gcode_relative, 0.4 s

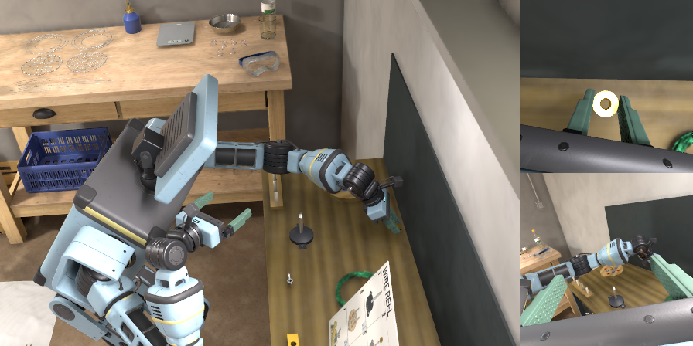R 387 -100 388, 38 92 -7, 92 -38 4, 110. L 779 227 82, 55 5 -83, 9 -100 -1, 31. Camera 802 -1116 1375, -24 74 -63, 96 26 -6

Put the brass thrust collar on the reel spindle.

T2 G91 G1 X-76.7 Y-2.3 Z47.7 A0.1 B0.4 C-14.4 S22.7
